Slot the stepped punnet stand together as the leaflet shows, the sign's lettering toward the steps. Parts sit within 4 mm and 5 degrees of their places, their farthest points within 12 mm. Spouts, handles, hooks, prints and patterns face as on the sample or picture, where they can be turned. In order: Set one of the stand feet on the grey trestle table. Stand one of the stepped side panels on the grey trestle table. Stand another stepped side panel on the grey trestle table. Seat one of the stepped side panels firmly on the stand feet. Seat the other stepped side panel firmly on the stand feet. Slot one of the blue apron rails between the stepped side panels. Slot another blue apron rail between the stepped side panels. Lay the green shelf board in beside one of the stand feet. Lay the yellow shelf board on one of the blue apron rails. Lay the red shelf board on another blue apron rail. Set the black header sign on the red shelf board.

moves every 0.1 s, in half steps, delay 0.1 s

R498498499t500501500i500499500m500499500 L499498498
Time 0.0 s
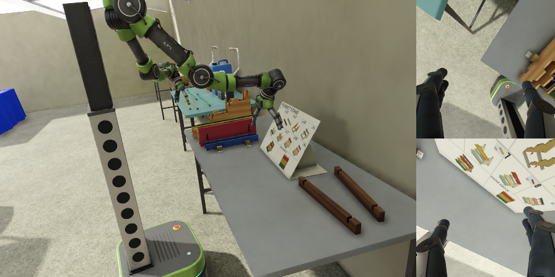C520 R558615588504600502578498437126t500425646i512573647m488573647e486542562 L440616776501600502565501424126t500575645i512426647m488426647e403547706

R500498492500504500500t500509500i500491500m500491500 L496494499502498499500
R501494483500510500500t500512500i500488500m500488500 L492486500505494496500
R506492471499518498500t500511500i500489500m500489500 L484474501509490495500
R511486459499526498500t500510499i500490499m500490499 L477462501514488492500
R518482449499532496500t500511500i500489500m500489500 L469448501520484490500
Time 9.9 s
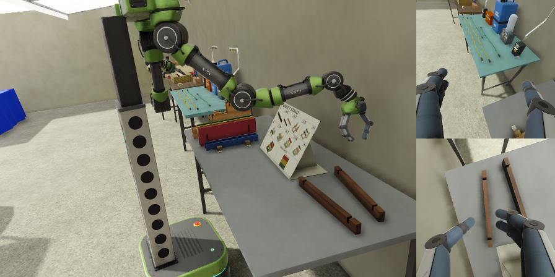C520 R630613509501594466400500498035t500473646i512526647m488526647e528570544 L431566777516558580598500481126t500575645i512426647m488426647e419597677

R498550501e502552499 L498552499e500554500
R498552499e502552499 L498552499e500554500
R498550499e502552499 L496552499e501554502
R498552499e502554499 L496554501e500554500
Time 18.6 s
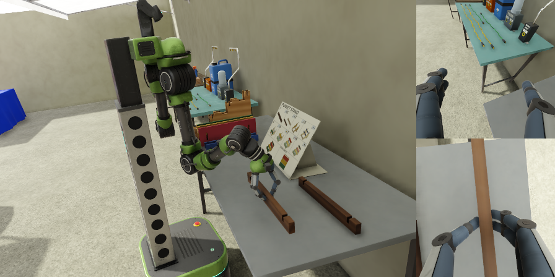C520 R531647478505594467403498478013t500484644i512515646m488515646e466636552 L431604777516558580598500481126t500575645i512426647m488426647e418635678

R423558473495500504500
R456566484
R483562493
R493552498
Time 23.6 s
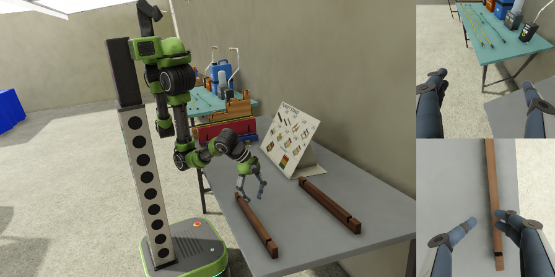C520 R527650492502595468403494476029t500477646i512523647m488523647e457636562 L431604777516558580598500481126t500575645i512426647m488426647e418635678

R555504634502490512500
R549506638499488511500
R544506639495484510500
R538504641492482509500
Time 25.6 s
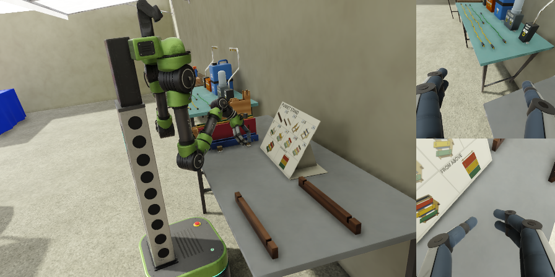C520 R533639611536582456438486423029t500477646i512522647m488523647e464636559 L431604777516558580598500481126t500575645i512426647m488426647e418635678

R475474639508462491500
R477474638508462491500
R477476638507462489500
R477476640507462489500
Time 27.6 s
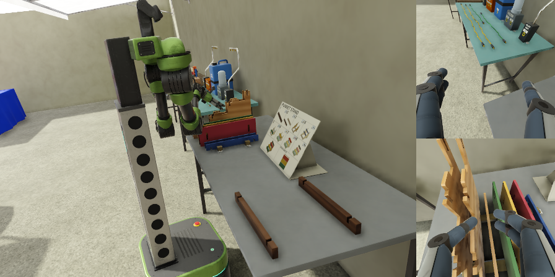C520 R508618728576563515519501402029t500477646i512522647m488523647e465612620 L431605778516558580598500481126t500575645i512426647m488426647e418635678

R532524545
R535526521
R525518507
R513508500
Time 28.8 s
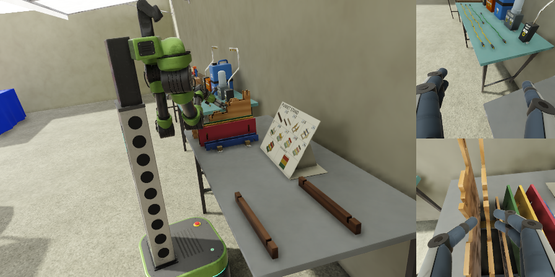C520 R514622733577562517522500402029t500477646i512522647m488523647e468609623 L431604777516558580598500481126t500575645i512426647m488426647e418635678

hold
hold
hold
R511508501t500505500i500495500m500495500
R523516501499500498500
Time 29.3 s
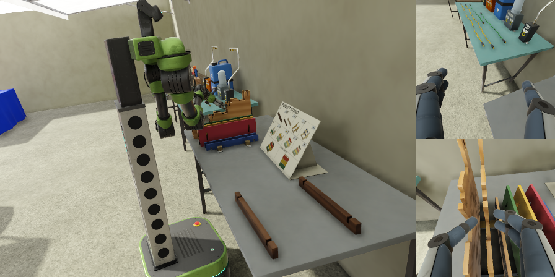C520 R514622733577562517522500402027t500477646i512521647m488522647e468609622 L431604777516558580598500481126t500575645i512426647m488426647e418635678

R532522503m500495500
R530520503t500504498i500497499m500497499
R520514503502500499500t500501500i500499500m500498500
R508506500
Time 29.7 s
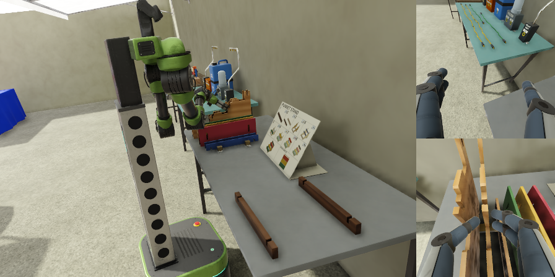C520 R519626734577561517522500402017t500483645i512517646m488517646e470609623 L431604777516558580598500481126t500575645i512426647m488426647e418635678

hold
hold
hold
Rt500506500i500495500m500495500
hold
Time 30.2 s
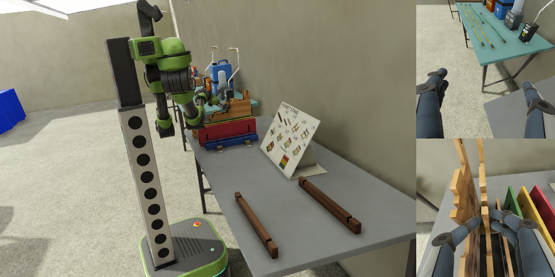C520 R519626734577561517522500402018t500482646i512517647m488517647e470609622 L431604777516558580598500481126t500575645i512426647m488426647e418635678

Rt500506500i500495500m500495500
Rt500506500i500495500m500495500
Rt500506500i500495500m500495500
Rt500502499i500499499m500499499
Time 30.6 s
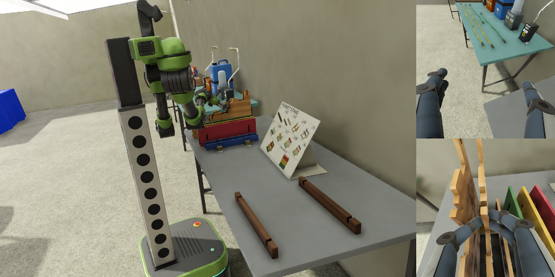C520 R519626734577561517522500402006t500489646i512512647m488512647e470609622 L431604777516558580598500481126t500575645i512426647m488426647e418635678

Rt500512493i500491495m500490495
Rt500523486i500482491m500482491
Rt500529481i500476488m500476488
hold
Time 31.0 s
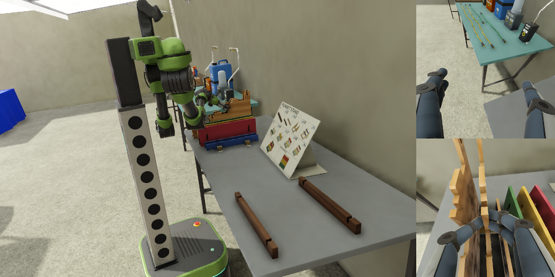C520 R519626734577561517522500402002t500491644i512511646m488511646e470609622 L431605777516558580598500481126t500575645i512426647m488426647e418635678

Rt500527483m500476488
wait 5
R499488498
R499470498
R499456498
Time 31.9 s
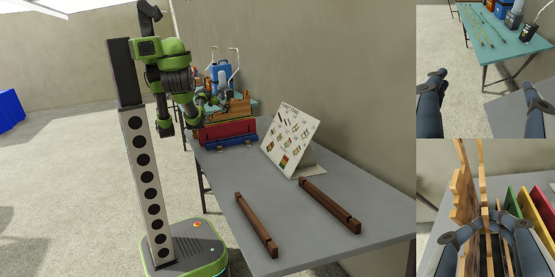C520 R520624734577561517521500402002t500491644i512511646m488511646e470609623 L431604777516558580598500481126t500575645i512426647m488426647e418635678

R499450496
R497458497
hold
Rt500526484m500476487
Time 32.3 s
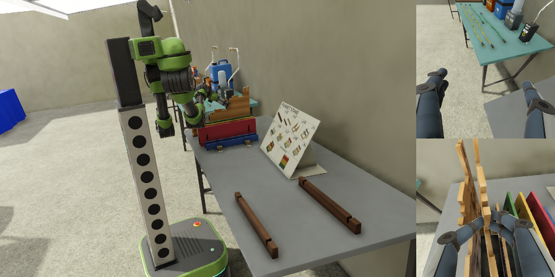C520 R519619734577561517522500402002t500492644i512511646m488511646e470608624 L431604777516558580598500481126t500575645i512426647m488426647e418635678

hold
hold
R499478496
R499460496500502500500
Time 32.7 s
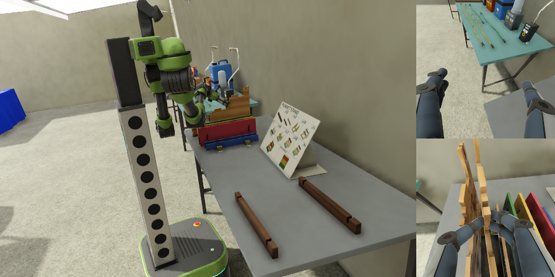C520 R519617734577561517522500402002t500492644i512511646m488511646e470608624 L431605777516558580598500481126t500575645i512426647m488426647e418635678

R502434491499504502500
R503418482496510507500t500525485i500476487m500475487
R505398467494516514500
R505384455494522521500
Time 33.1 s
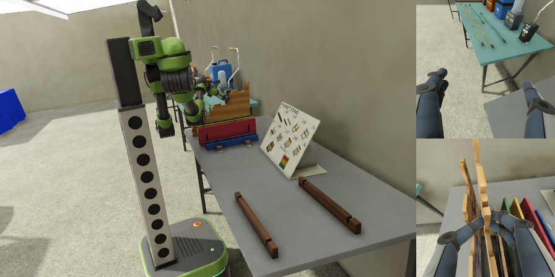C520 R520604731575565511516499401002t500492644i512511646m488511646e471603628 L431605777516558580598500481126t500575645i512426647m488426647e418635678

R501378441494524523500
R494378431495524525500
R487382422499522523500
R483388415500520521500
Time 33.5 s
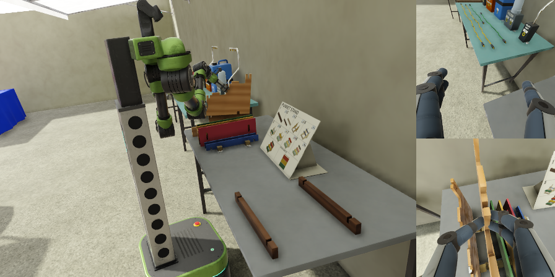C520 R519585720566575501503498400002t500492644i512511646m488511646e473596633 L431605777516558580598500481126t500575645i512426647m488426647e418635678

R480402404505514515500
R481420395507510510500
R493460387511502501500
R507500383508496493500
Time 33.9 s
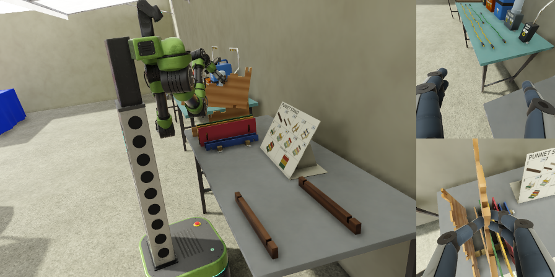C520 R517573703562578502499503400002t500492644i512511646m488511646e474596633 L431604777516558580598500481126t500575645i512426647m488426647e418635678

R519542388505494488500
R526570392498492488500
R525586401491494490500
R521588408485494492500
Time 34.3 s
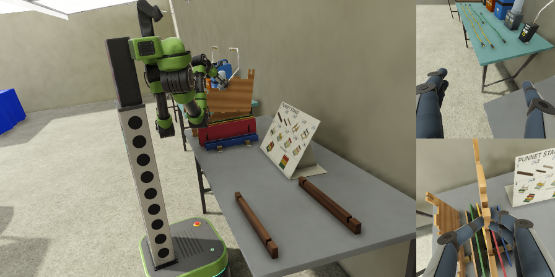C520 R521582688567574505503503400002t500492644i512511646m488511646e475612619 L431604777516558580598500481126t500575645i512426647m488426647e418635678

R513578419482496495500
R506566429482496495500
R502548445484498496500
R500534458489498497500t500524486m500474486
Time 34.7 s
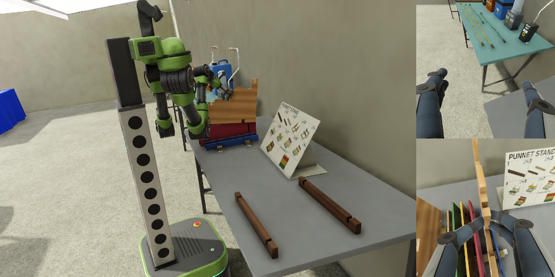C520 R523595675569572499506492400002t500492644i512511646m488511646e474621607 L431604777516558580598500481126t500575645i512426647m488426647e418635678

R499518475
hold
hold
hold
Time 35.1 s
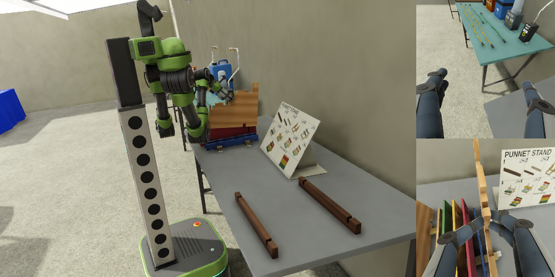C520 R523597673569572497506490401002t500491644i512511646m488511646e473623604 L431604777516558580598500481126t500575645i512426647m488426647e418635678

hold
B497496500
B493488500
B488479500
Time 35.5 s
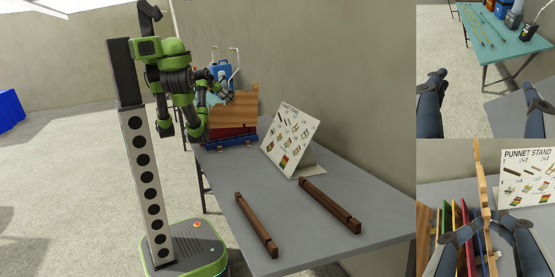C520 R523598672569572497506490401002t500491644i512511646m488511646e473623602 L431605776516558580598500481126t500575645i512426647m488426647e418635676

B483470500
B478462500
B474455500
B470450500
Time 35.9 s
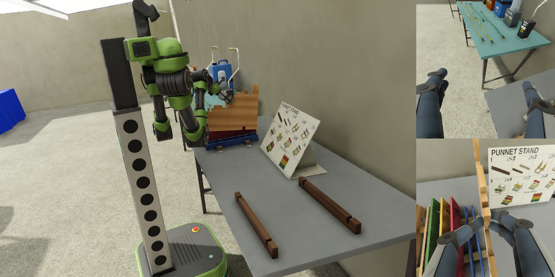C520 R520597651569572497506490401002t500491644i512511646m488511646e470623585 L428604755516558580598500481126t500575645i512426647m488426647e415635659

B467445500
B466441500
B465439500
B464438500
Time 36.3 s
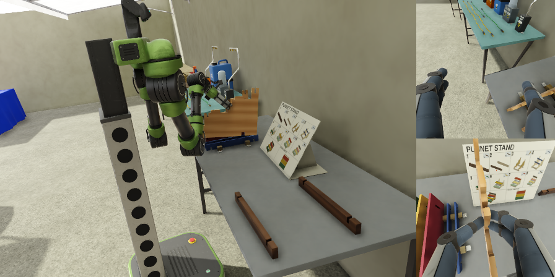C520 R515597627569572497506490401002t500491644i512511646m488511646e466623558 L423604731516558580598500481126t500575645i512426647m488426647e411635632

B464438499
B465440499
B467443500
R498498499 B469448500
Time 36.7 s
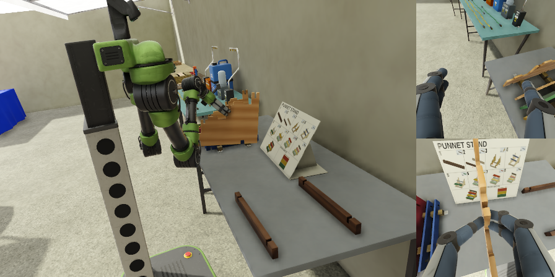C520 R511597598569572497506491401002t500491644i512511646m488511646e461623530 L419604702516558580598500481126t500575645i512426647m488426647e406635603

B472453500
B476459500
Rt500524487i500475487m500474485 B481466500
B485475500
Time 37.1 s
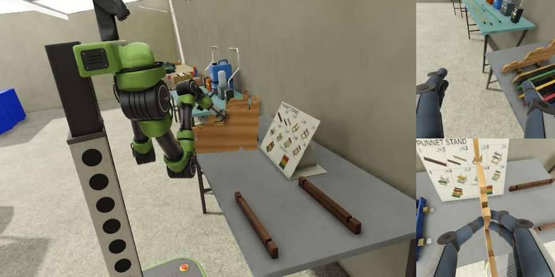C520 R507597576569572497506491401002t500491644i512511646m488511646e458623509 L415604680516557580598500481126t500575645i512426647m488426647e403635583

B490483500
hold
L499502502
hold
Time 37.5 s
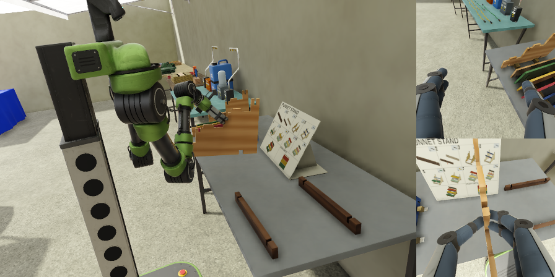C520 R506597572569572498506491401002t500491644i512510646m488511646e457623504 L415604677516558580598500481126t500575645i512426647m488426647e402635578

hold
hold
hold
hold
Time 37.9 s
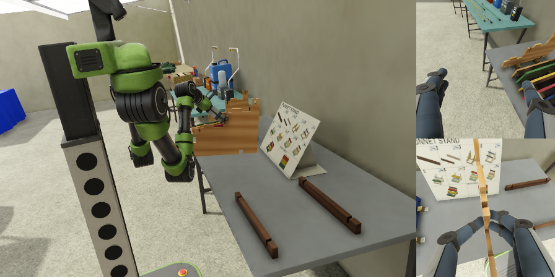C520 R507597573569572497506491401002t500491644i512510646m488511646e457623504 L415604678516558580598500481126t500575645i512426647m488426647e402635578

hold
hold
hold
hold
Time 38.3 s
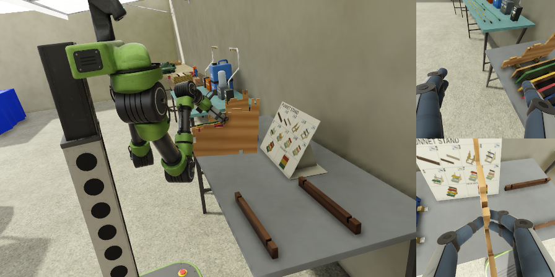C520 R507597573569572497506490401002t500491644i512510646m488511646e457623504 L415605678516558580598500481126t500575645i512426647m488426647e402635578

hold
R512496484
R526498469
R545496447498500499500
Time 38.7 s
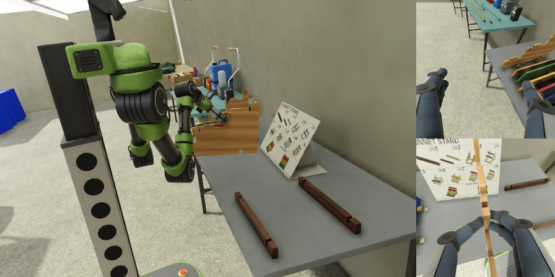C520 R508597571569572497506491401002t500491644i512510646m488511646e458623504 L415605678516558580598500481126t500575645i512426647m488426647e402635578

R558496430
R572494414497500497500
R583496400499500496500
R588496390501498496500
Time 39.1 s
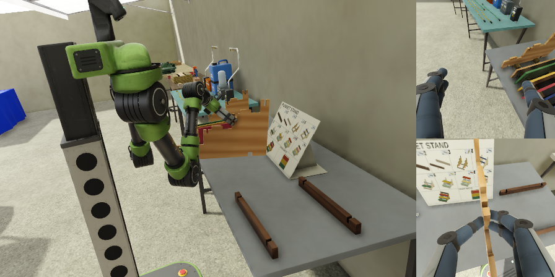C520 R521597557570571497506489401002t500491644i512510646m488511646e462626497 L415605678516558580598500481126t500575645i512426647m488426647e402635578

R591496385501498496500
R590498383501498496500
R588500384501500496500
R589502386503500495500
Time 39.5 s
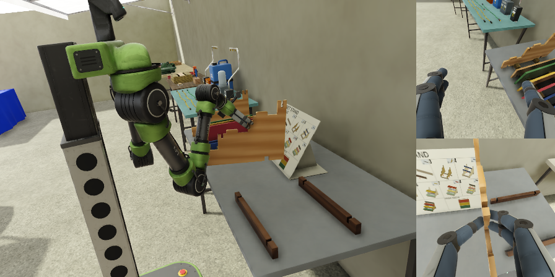C520 R535597540572570498507490401002t500491644i512510646m488511646e468629487 L415605678516558580598500481126t500575645i512426647m488426647e402635578

R589504386503500495500
R588504384503498495500
R586506382501498496500
R583506379501498496500
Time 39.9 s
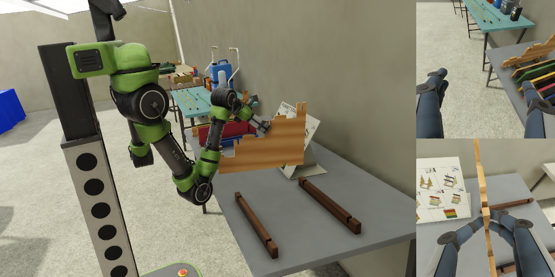C520 R552598519574568500508491401002t500491644i512510646m488511646e472631476 L415605678516558580598500481126t500575645i512426647m488426647e402635578

R580506378499498496500
R575506375499498496500
R573506374
R568504371499498496500t500523488m500474485
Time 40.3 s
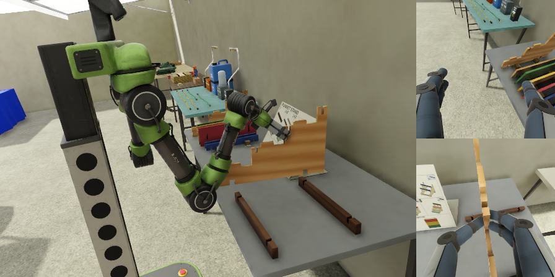C520 R564600502575566501509491401002t500491644i512510646m488511646e476631467 L415604678516558580598500481126t500575645i512426647m488426647e402635578

R563502368501496496500
R557502364501496496500
R551504362501496496500
R544506362501496496500
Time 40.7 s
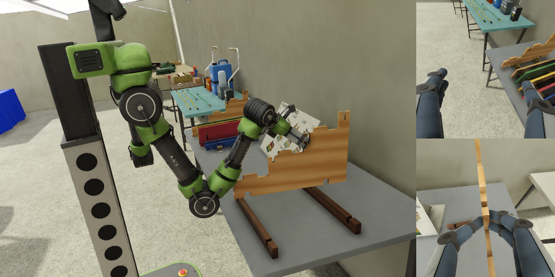C520 R575601477576565503512491401002t500490645i512510646m488510646e480630458 L415604677516558580598500481126t500575645i512426647m488426647e402635578

R538510361503496495500
R530522370505496494500
R523534382505496494500
R515550416
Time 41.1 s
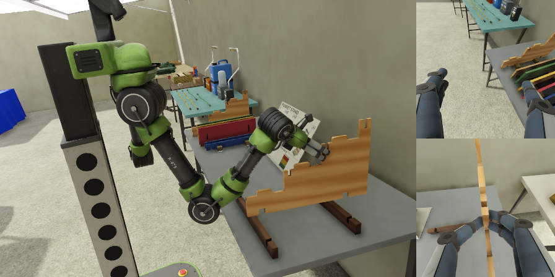C520 R580604458578563507514493401002t500490645i512510646m488510646e480629449 L415604677516558580598500481126t500575645i512426647m488426647e402635578

R506560450
R500558479499500498500
R498548492t500525487
R498528499
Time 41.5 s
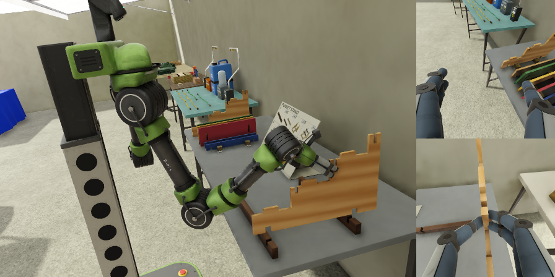C520 R581614452578562507515493401002t500490645i512510646m488510646e475631448 L415604677516558580598500481126t500575645i512426647m488426647e402635578

hold
hold
hold
R498498499
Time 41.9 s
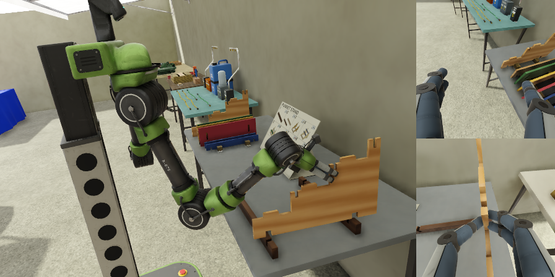C520 R581615452579561507515493401002t500490645i512510646m488510646e474632449 L415604677516558580598500481126t500575645i512426647m488426647e402635578

hold
R498498499502498499500
R496498499504494501500
R495500497506490500500
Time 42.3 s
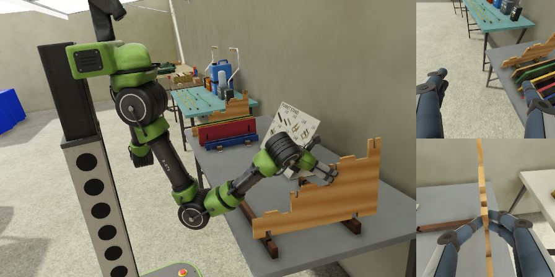C520 R581616452578561509516494401002t500490645i512510646m488510646e474632449 L415604677516558580598500481126t500575645i512426647m488426647e402635578

R493500498508488500500
R495502497508488500500
R496500499
hold
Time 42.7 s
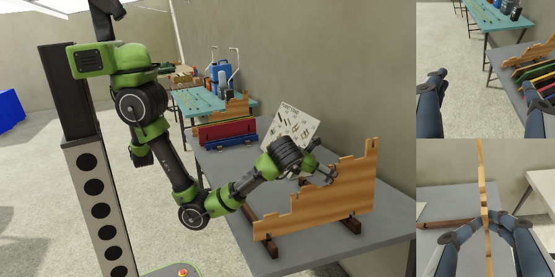C520 R581616452578561516522498402002t500490645i512510646m488510646e474632447 L415604677516558580598500481126t500575645i512426647m488426647e402635578

hold
hold
hold
hold
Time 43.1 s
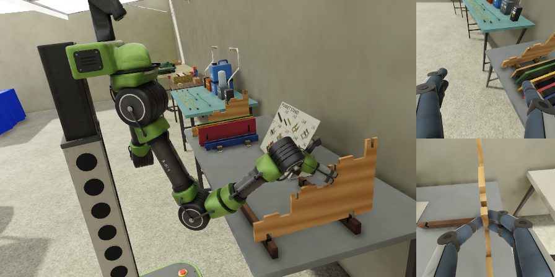C520 R581616452578561517522498403002t500490645i512510646m488510646e474631447 L415604677516558580598500481126t500575645i512426647m488426647e402635578

R496498501
hold
hold
hold
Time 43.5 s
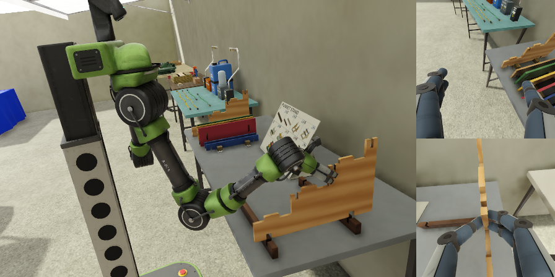C520 R581616452578561517522498403002t500490645i512510646m488510646e474632447 L415604677516558580598500481126t500575645i512426647m488426647e402635578

hold
R499500496
R498504494502498499500
R500508494
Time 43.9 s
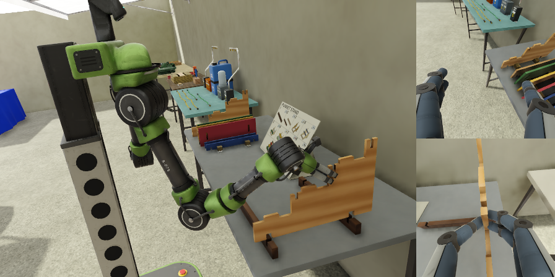C520 R581617452578561517522498403002t500490645i512510646m488510646e474632447 L415604677516558580598500481126t500575645i512426647m488426647e402635578

R499512496501498502500
R500514500
R498514501
R498512501
